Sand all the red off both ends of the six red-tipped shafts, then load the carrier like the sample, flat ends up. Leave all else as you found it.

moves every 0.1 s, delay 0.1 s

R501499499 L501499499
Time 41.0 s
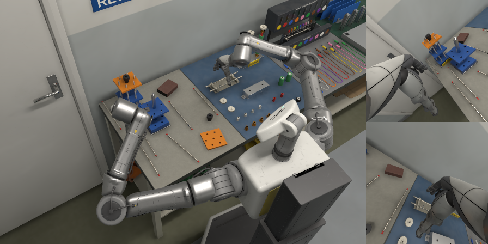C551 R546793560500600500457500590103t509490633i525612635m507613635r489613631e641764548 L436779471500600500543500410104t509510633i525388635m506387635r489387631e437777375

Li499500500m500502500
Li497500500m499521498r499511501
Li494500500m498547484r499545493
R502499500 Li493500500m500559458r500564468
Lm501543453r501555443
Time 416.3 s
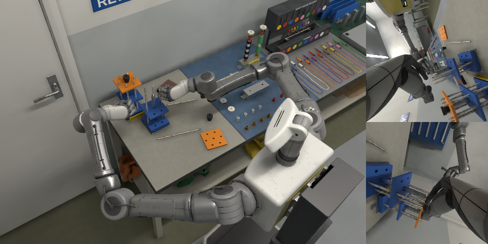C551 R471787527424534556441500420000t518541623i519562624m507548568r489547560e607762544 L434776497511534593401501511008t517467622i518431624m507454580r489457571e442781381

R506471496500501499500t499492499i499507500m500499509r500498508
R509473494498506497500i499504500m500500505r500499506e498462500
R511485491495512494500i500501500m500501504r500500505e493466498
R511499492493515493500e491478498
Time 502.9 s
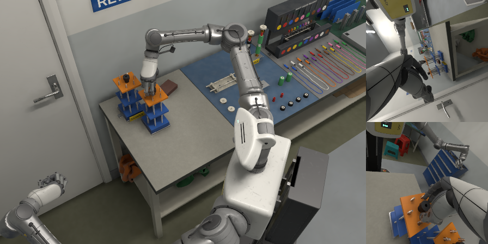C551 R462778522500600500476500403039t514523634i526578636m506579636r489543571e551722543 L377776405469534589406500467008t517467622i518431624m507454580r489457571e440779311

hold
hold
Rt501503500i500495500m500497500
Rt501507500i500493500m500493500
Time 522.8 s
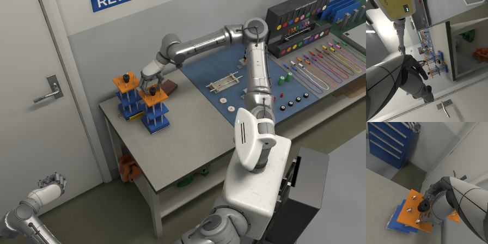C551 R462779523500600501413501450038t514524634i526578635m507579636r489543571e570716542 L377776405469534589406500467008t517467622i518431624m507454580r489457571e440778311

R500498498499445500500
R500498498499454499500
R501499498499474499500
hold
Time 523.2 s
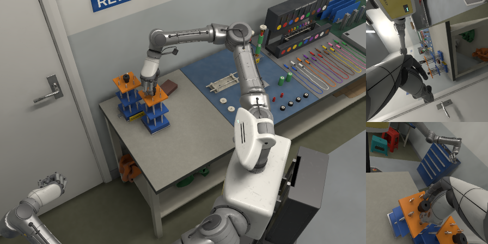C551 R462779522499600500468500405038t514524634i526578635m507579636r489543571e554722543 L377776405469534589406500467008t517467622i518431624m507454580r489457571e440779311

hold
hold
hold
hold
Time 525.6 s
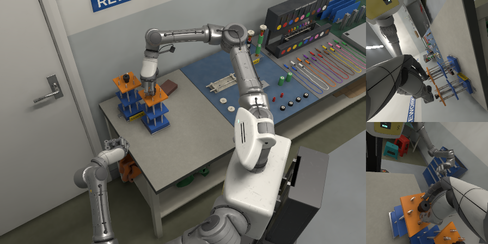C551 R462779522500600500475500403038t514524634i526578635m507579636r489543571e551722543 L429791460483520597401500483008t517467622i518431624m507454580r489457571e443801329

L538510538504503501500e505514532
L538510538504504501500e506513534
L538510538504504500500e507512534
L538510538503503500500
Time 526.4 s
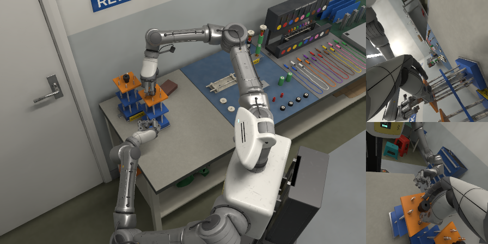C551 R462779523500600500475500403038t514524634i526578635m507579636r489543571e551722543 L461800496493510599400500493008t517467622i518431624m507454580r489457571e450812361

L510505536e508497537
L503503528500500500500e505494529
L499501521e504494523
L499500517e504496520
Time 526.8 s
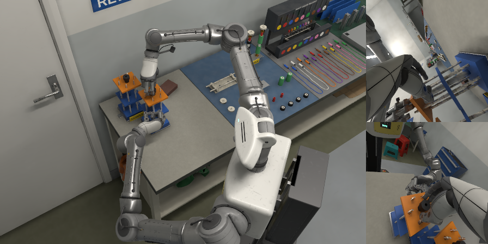C551 R462779523500600500475500403038t514524634i526578635m507579636r489543571e551722543 L463802508494509599400500494008t517467622i518431624m507454580r489457571e452811371

L500499510e503497513
L500500503e502499506
L500499499e501499502
Le500500501
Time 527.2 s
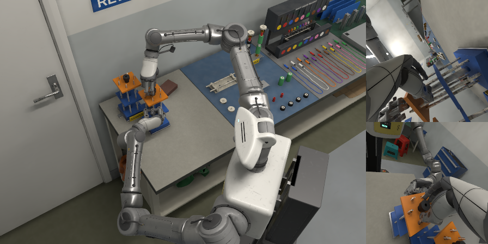C551 R462779523500600500475500403038t514524634i526578635m507579636r489543571e551722543 L463802512494509599400500494008t517467622i518431624m507454580r489457571e453810376

hold
hold
Lt500499500i500502499
Lt501495500i501506499
hold
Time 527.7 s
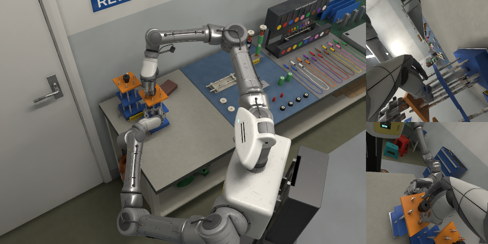C551 R462779523500600500475500403038t514524634i526578635m507579636r489543571e551722543 L463802512494509599400500494008t517467622i518432624m507454580r489457571e453810376

Lt501495500i500505500
Lt501496500i500504500
Lt501496500i500504500
Lt501496500i501505500
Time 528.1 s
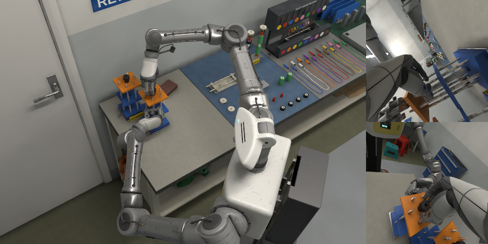C551 R462779523500600500475500403038t514524634i526578635m507579636r489543571e551722543 L463802512494509599400500494000t518461622i519437624m507454580r489457571e453810376

Lt501496500i501505500
Lt500499500i500501500
Lt500495498i500504497m500499499r500500499
Lm500500498r500500498
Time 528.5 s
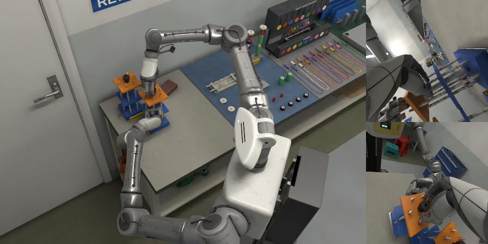C551 R462779522500600500475500403038t514524634i526578635m507579636r489543571e551722543 L463802512494509599400500494000t518459623i520441624m507454580r489457571e453810376

Lt501493498i501506498m500500497
Lt501493498i501506498m500500497r500500498
Lt501492497m500500497r500499498
Lt501491497i501507497
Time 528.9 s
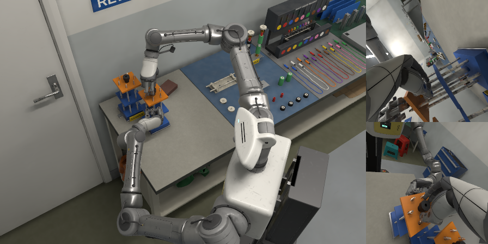C551 R462779522500600500475500403038t514524634i526578635m507579636r489543571e551722543 L463802512494509599400500494000t518459623i519442624m507453578r489456569e453810376

Rt500501500i500498500m500497500 Lt501490496i501508496m500500498r500499498
Rt501505500i500494500m500494500
Rt501508500i500491500m500491500 Lt501488495i502509495
Rt502509500i500495500m500494499
Rt501504500i500499499m500494499 Lt501487494i502510494m500500498r500500499
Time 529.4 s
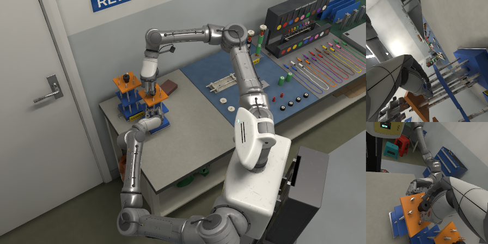C551 R462779522500600500475500403027t515529634i526572636m507572636r489543571e551722543 L463802512494509599400500494000t518459623i519442624m507453575r489455566e453810376

Rt500503499i499496499m500496498 Lt502486494i502511494
Rt501514496i498490498m499491497r500501498 Lt502486494i502512494r500500498
Rt502524492i498485497m499487495r500500497 Lt502485493i503513493
R501499499500504500500t502527490i498485495m499485494r500500497e499497499 Lt502484493m500500499
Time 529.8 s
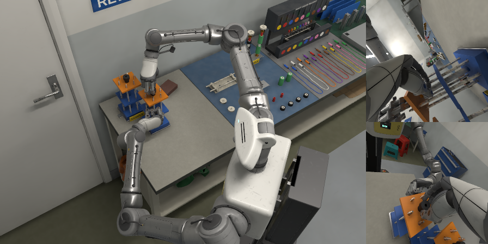C551 R462779522500600500475500403023t515531634i526570636m507571635r489544569e551722543 L463802512494509599400500494000t518458623i522442624m507453573r489455565e453810376

R500499499501522500500t503527490i498485495m500485494r500500497e516494501 Lt502484492i501514492
R500499499501541500500t502527490r500500497 Lt502483492i494516489m500499499r500499499
R501499500501552501500t502527490r500500497e542490501
R501499500500555501500t502527490m499485494r500501497 Lt503481491m500499499
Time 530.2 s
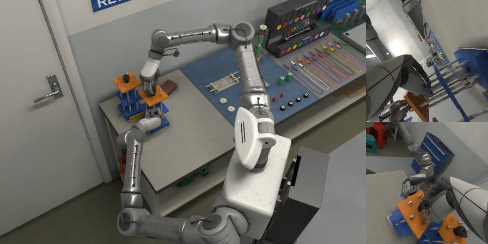C551 R462779522501600500441501419022t515531634i526569635m507570635r489544566e558720543 L463802512494509599400500494000t518458623i520442624m507452572r489455564e453810376

R501499499500552501500t502527490r500501497
R501499499500548501500t502527490r500501497 Lt503480490i501517490m500500499r500500499
R500499498500547501500t502527490r500501497 Lt504479489m500500499
R500499498500547501500t502527490e503496498 Lt504478489i502518489m500500498
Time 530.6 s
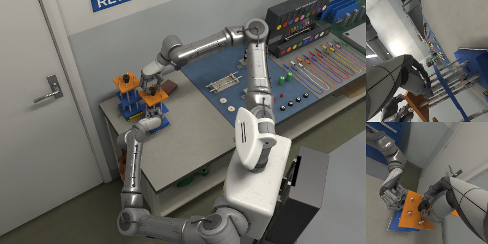C551 R462779523501600500403501477022t515531634i527569635m507570635r489545562e572717543 L463802512494509599400500494000t518458623i521442623m507452571r489454563e453810376

R500499498501549501500t502527490r500501498
R500499498501552500500t502527490r500502499 Lt504477488i503519488r500500499
R500499498501554500500t502527490 Lt504476487m500500499
R500499498500555500500t502528490r500501500e457485492 Lt504475487i504520487r500499498
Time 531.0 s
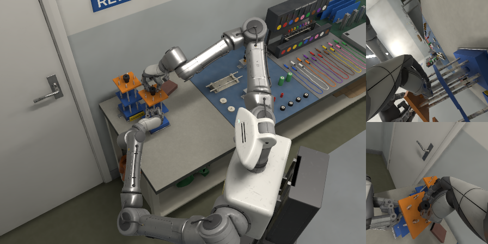C551 R462779523501600499411501546022t515531634i527569635m507570635r489546560e570715542 L463802512494509599400500494000t518458623i520442624m507452569r489454562e453810376

R500499498501555500500t502528490 Li504521486
R500499498501556500500t502528490
R500498499501556499500t502528490m499486495e444483478
R500498499500557499500t502527491i497488497
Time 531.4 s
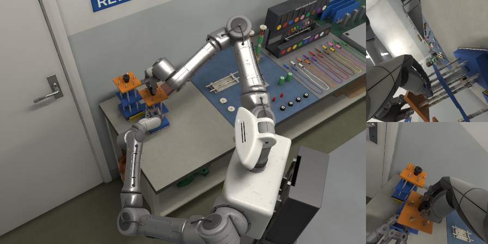C551 R462779522499600499467500594021t515531634i527567635m507570635r489547560e553709538 L463802512494509599400500494000t518458623i520442624m507452569r489453560e453810376

R501498499500557499500t502527491i497489497m499487495
R502499499500556498500t502526491i497490497e451486471
R503499498500548498500t502522493i497495498m499487495e459484471
R503499496501528499500t501519494i498498499m499487496
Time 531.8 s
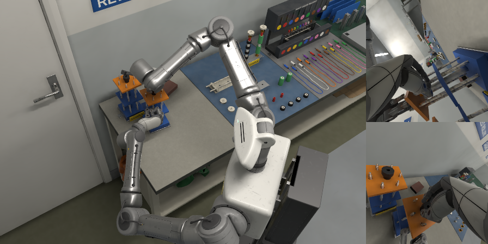C551 R461779523499600500548501588018t516533634i526562634m508572636r489547560e531702525 L463802512494509599400500494000t518458623i520442624m507452569r489453560e453810376

R503499496500511499500t501518494m499485494
R504500498t500515495i500501500
Rt500515495m498485494
Rt500510497m498491497 Lt503484493i502513493
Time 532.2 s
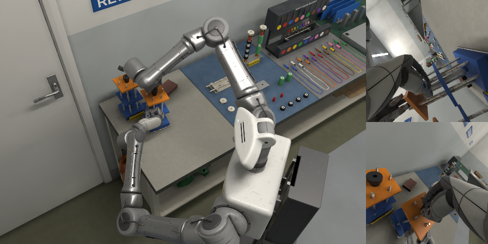C551 R461778523499600500556500583016t516534633i525562634m508571636r489547560e529701523 L463802512494509599400500494000t518458623i520442624m507452569r489453560e453810376

Rt500502500m500499500 Lt500497499i500502499
Rt500500499m501501500 Lt500501500i500499500
Rt500500499
R502500497i500501500m500501500 Lt500501500i500499500
Rt500499500i500502500 Lt500502500i500499500
Rt499496500i500505500m500504500 Lt499505500i500496500
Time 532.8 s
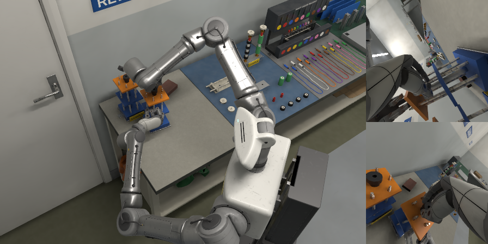C551 R461778523500600500557500582019t516532633i525563634m509574636r489547560e529701523 L463802512494509599400500494000t518459623i519440624m507452569r489453560e453810376

Rt498491501i500513501m499507499r500498504 Lt499507499i499491499m500501505r500502504
Rt498486501i500519501m498511499r500499505 Lt499507499m500501507r500503507
Rt498487501i499521500m498510499r500499506 Li499495500m500502508r500503507
Rt498489500i500518500m499509500r500499506 Lt500502500m500500506r500501506
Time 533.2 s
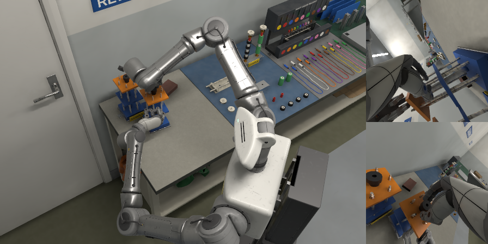C551 R462779523500600500557500582038t514524634i525576635m508581635r489545563e529701523 L463802512494509599400500494006t517466622i519433623m507453573r489455564e453810376

Rt498490500i500510500m500508500r500499505 Lm500500505r500500504
Rt499492500i501505501m500508501r500498504 Lr500500503
Rt499494500m500504500
hold
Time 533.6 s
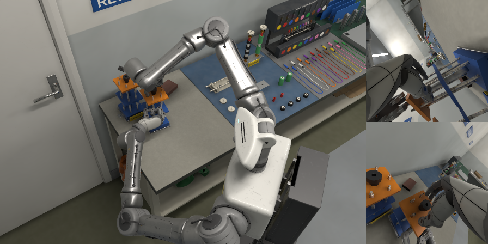C551 R462779523500600500556500583067t512510634i525594635m507594636r489544570e529701523 L463802512494509599400500494009t517468622i518431624m507453580r489457571e453810376

Ri500499500r500500501
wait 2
R501495499e498497496 L500499495
R501486499e500489491 L501498486
R504475499e505483489 L502496474
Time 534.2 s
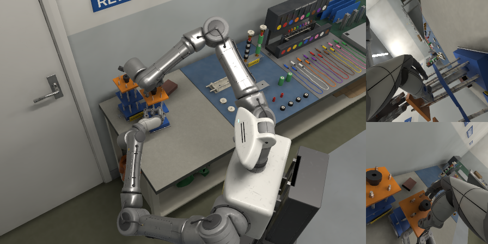C551 R462778523500600500556500583069t512508634i526594636m507594635r489544571e529700523 L463802512494509599400500494009t517468622i518431624m507453580r489457571e453810376

R510464500e513482493 L503495461
R520459504e523481497 L503495455
R532461509e533479498 L503495457
R539467511e538484502 L503496467
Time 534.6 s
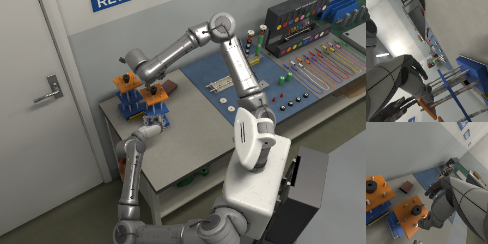C551 R466766524500600500556501583069t512508634i526594636m507594635r489544571e536693520 L463801498494509599400500494009t517468622i518431624m507453580r489457571e450812363

R537473510 L502497482
R528480508
R514490504
hold
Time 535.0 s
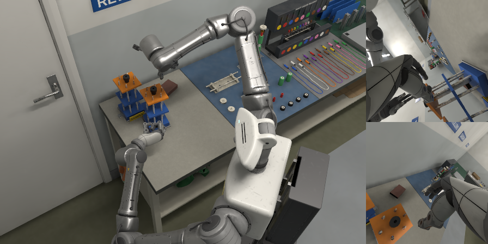C551 R480754528499600499556501583069t512508634i526594636m507594635r489544571e551688523 L464800490494509599400500494009t517468622i518431624m507453580r489457571e450813355

hold
R500498497
hold
hold
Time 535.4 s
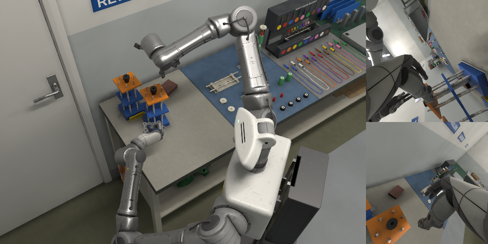C551 R480754528500600500556500583069t512508634i526594636m507594635r489544571e552688523 L464800490494509599400500494009t517468622i518431624m507453580r489457571e450813355

R502498498
L501499498
hold
R501498498
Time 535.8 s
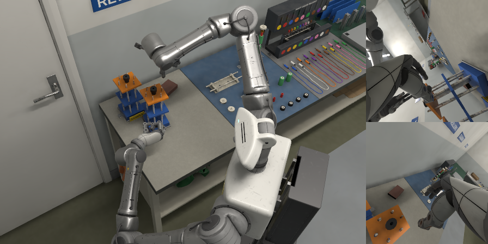C551 R481753528500600500556500583069t512508634i526594636m507594635r489544571e552688523 L464800490494509599400500494009t517468622i518431624m507453580r489457571e450813355

hold
hold
hold
hold
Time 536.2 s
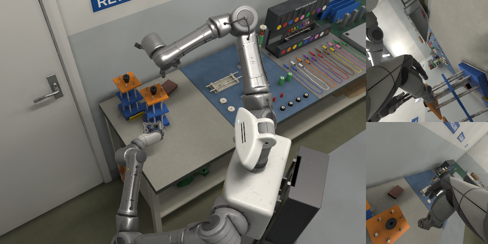C551 R481753528500600500556500583069t512508634i526594636m507594635r489544571e552688523 L464800490494509599400500494009t517468622i518431624m507453580r489457571e450813355

hold
hold
hold
hold
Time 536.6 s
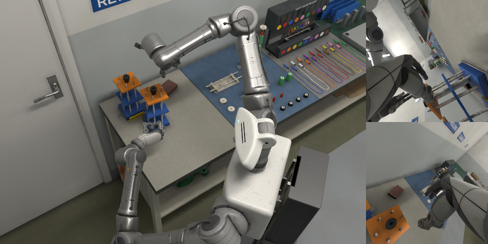C551 R481753528500600500556500583069t512508634i526594636m507594635r489544571e552688523 L464800490494509599400500494009t517468622i518431624m507453580r489457571e450813355

hold
hold
hold
hold
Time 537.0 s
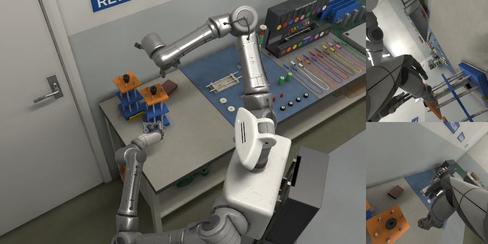C551 R481753528500600500556500583069t512508634i526594636m507594635r489544571e552688523 L464800490494509599400500494009t517468622i518431624m507453580r489457571e450813355

done
